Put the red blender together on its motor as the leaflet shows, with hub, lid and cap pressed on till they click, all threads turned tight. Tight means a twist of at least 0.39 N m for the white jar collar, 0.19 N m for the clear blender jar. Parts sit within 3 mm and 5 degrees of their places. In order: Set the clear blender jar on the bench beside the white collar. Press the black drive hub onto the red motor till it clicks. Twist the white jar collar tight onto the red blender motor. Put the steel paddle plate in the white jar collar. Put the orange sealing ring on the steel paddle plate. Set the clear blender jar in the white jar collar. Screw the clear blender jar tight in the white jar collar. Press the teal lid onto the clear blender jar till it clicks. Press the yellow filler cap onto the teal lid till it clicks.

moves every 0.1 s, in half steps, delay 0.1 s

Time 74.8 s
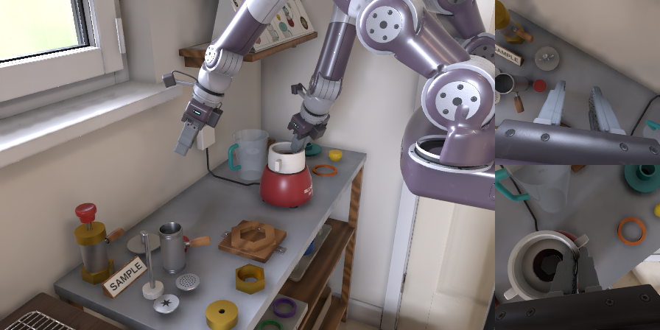C525 R532613519481586548583487554010e569499494 L460594476455589508516500599036e530496446

R504502491500538500500
R503502489500538500500
R503500489500538500500
R500500488500538500500
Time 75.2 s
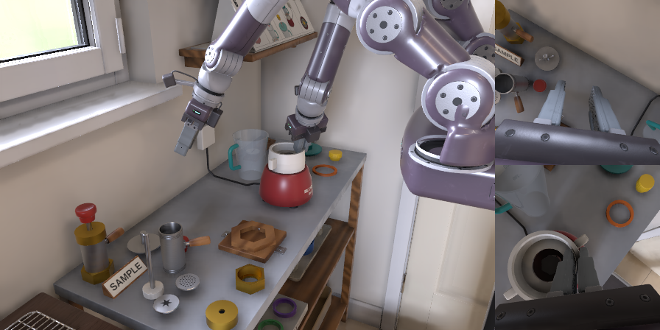C525 R534613517496586551595487530010e566500490 L460594476455589508516500599036e530496446

R500500488501538502500
R499500489501538502500
R498498488501540502500
R498498488501540502500
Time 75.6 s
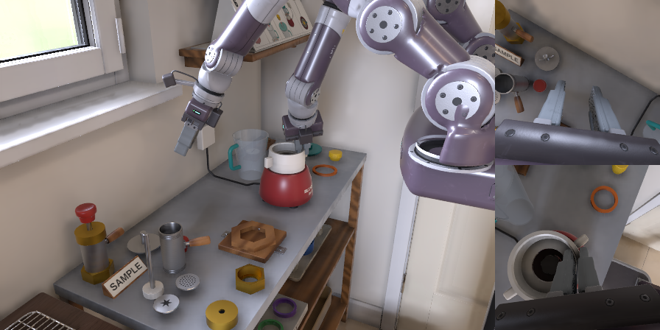C525 R535613514510586550599487503010e564503489 L460594476455589508516500599036e530496446

R495498487501538502500
R495498487501536502500
R494498490501532502500
R493498492501526502500
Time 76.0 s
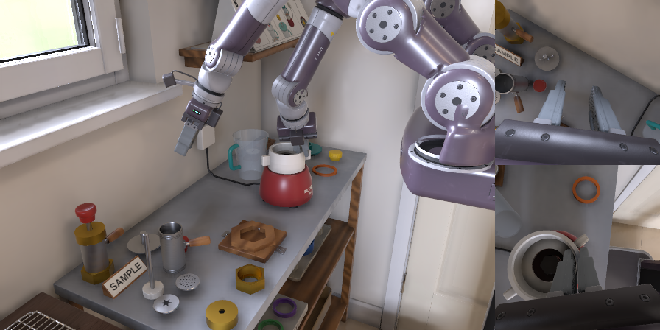C525 R535613511523586546596486477010e561506489 L460594477455589508516500599036e530496446

R494498497501518502500
R495498498
hold
hold
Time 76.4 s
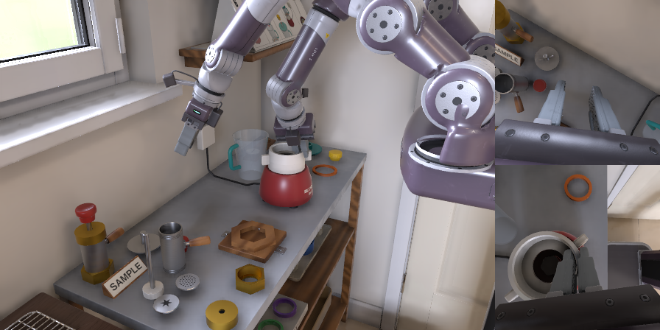C525 R535613511527586544594487469010e560507489 L460594477455589508516500599036e530496446

R497498499501502502515
R500498500501500502500
hold
hold
hold
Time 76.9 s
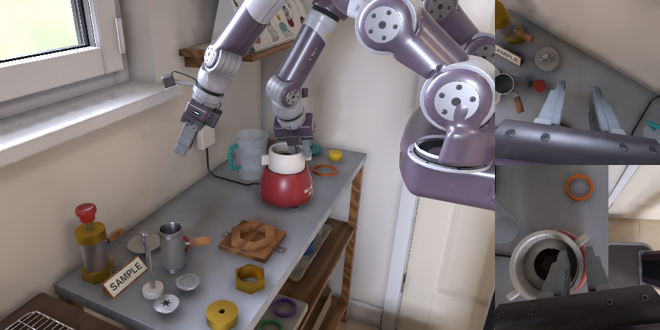C525 R534613510526586544594487469025e560507489 L459594476455589508516500599036e530496446

hold
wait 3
R505500502
hold
hold
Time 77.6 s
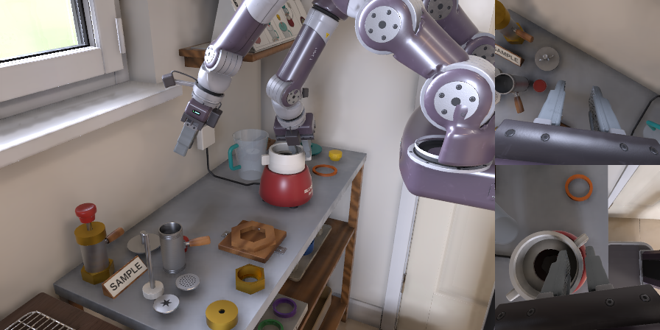C525 R535613511526586544594487469025e560507489 L460594476455589508516500599036e530496446

R503500501
hold
R503498501 L503498498
R503488501 L500504491500498500500
R503472501 L494514481503494501500
R503446505502498503500 L478534464506486503500
R506426515503498510500 L462554448507478505500
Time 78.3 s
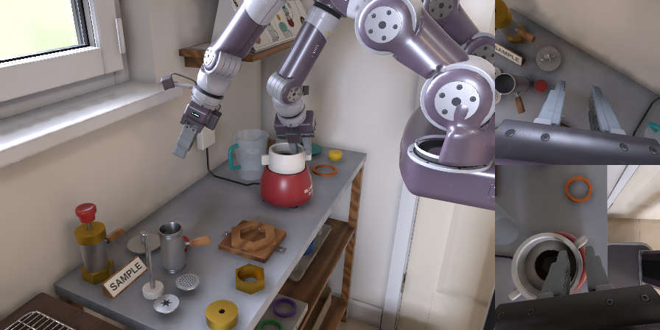C525 R535611511526586544594487469025e561505489 L459596474455589508514499599036e529496445

R517420539504498516500 L451564445504472507500
R530422566503500517505 L447566449503470510500
R539434583501502513500 L445566455500468512500
R545446594501504506500 L446570457498468513500
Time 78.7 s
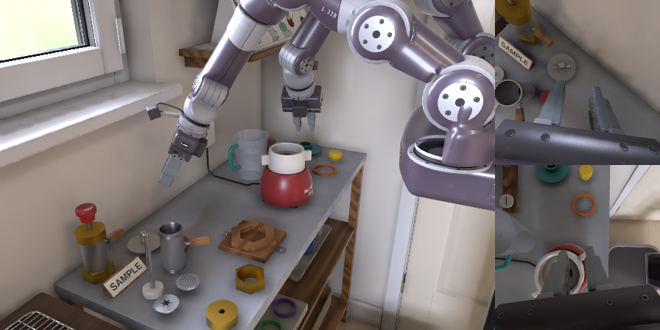C525 R538595518517587546595498470030e573491494 L449609463450587502496495600036e521507443

R552458597502506499500 L452572463492472511500
R556464597501506493500 L461568471491480509500
R555468591499508487500 L474550482492488507500
R552470581499508482500 L487532489
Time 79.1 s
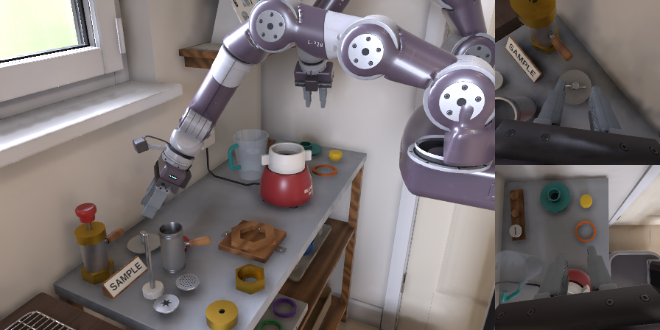C525 R548585539517588545594499467030e583482504 L439625456446583489477498597036e513524444

R538476557497506483500 L495512496
R526480534498506488500
R513488516
R505494504 L502498499498500501500
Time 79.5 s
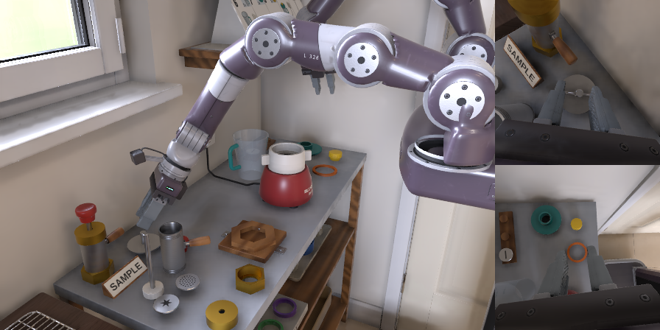C525 R556580551528586542592488463030e586481511 L437629454445582486475500597036e512529445

hold
hold
hold
hold
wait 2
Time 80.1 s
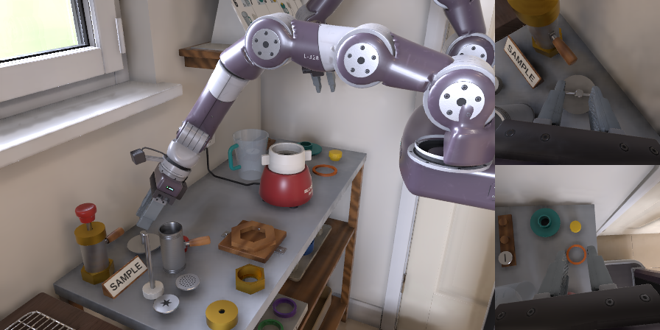C525 R556580552529586542592487462030e586481511 L437629454445582485475500597036e512530445

hold
L493512504
L486526508
L490530506
L497528502
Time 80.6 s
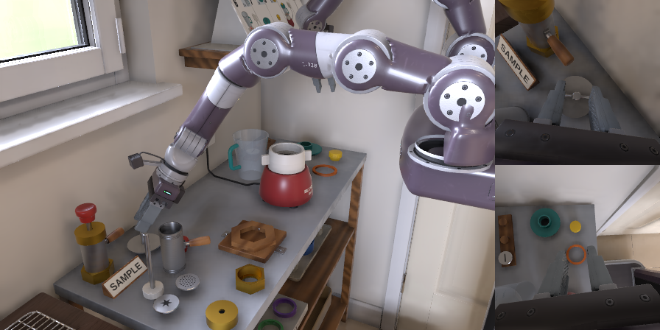C525 R556580552529586542592487462030e586481511 L435633455445582485475500597036e511534445

L500526500
L502522499
L503514498
L502504499500500500464
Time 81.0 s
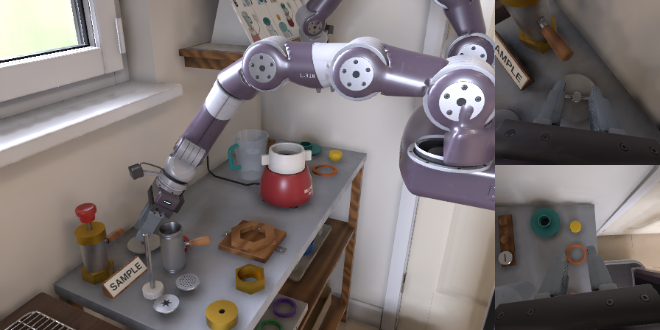C525 R556580552529586542592487462030e586481511 L435639455445582485475500597036e511540446

hold
R502500499 L502500499
hold
hold
hold
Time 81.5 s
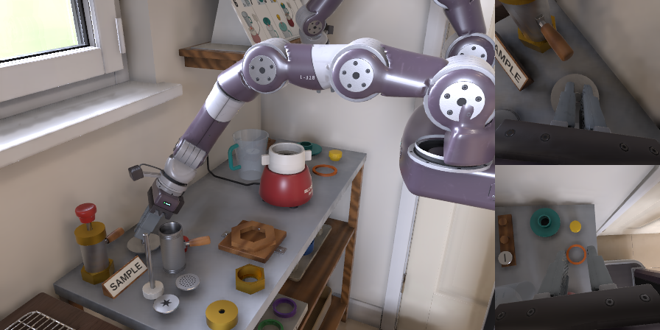C525 R556580552529586542592487462030e586481511 L435639455445582485475500597012e511541446

L504488500
L511472503
L534444516
L558422527
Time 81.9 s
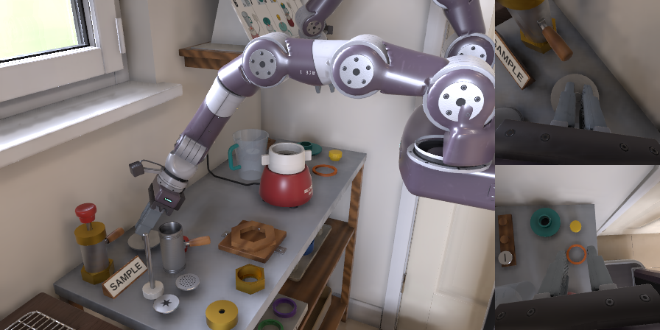C525 R556580552529586542592487462030e586481511 L437634457445582486475500597012e512534447

L575418536500506500500
L585428542500512500500
L590438546500516500500
Re498504501 L591444548500520500500e550426525
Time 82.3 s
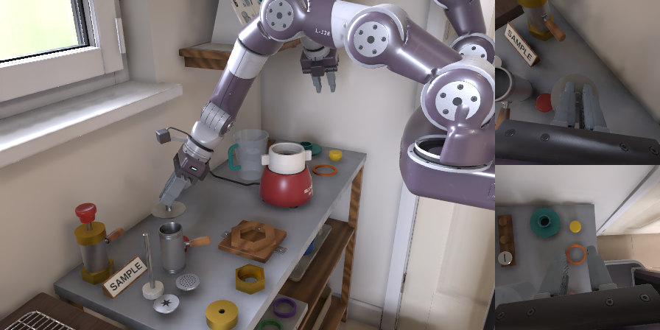C525 R556580552529586542592487462030e586481511 L452620465444582489481500598012e519519450

L594448551499522498500
L595452552499522498500
L597454556500522500500
L596458557502524499500
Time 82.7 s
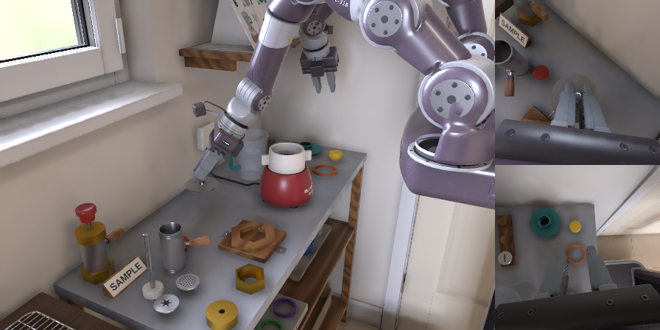C525 R556580552529586542592487462030e586482511 L471609476442582498496500600012e531504455

L595460560501524497500
L596462561499524498500
L596466561500524500500
L597470563502524499500
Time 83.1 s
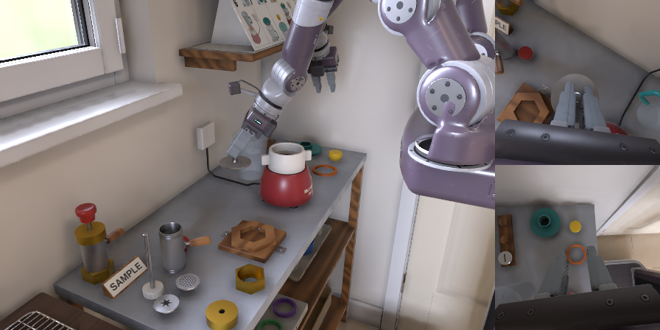C525 R556580552529586542592487462030e586482511 L491601489443582507514500599012e545494458

L596474566501524497500
L595480568499522498500
L595490568500522500500
L592498568502520499500
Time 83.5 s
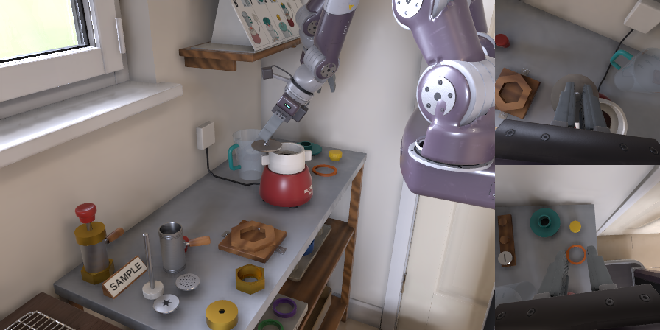C525 R556580552529586542592487462030e586482511 L511596503445582516529501596012e558489461

L572510552502514499500
L545518532500508500500
L522518515
L509510504502502499500
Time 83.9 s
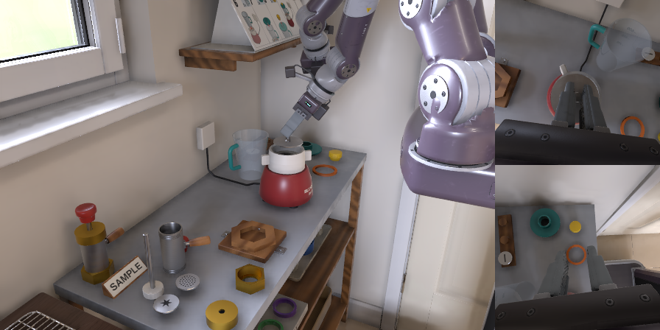C525 R556580552529586542592487462030e586482511 L524599513447582521538501593012e566491467

L502504499
L501500497
hold
hold
L505498497
